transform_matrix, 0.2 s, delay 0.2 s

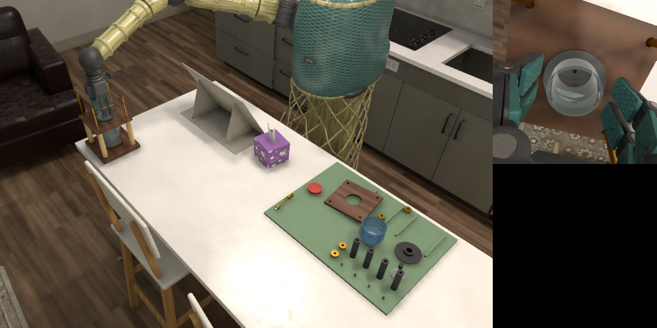R 915 -559 205, 0 0 -100, 20 98 0, 74. Base. Camera 1720 817 1250, -59 -45 -67, -61 79 1
matrix: -0.980 0.197 -0.005 0.915 0.197 0.980 -0.002 -0.559 0.004 -0.003 -1.000 0.205; gripper: 0.074
base: 0.000 0.000 0.000

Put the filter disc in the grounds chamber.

matrix: -0.976 0.214 0.027 0.921 0.214 0.977 -0.011 -0.537 -0.028 -0.005 -1.000 0.267; gripper: 0.034
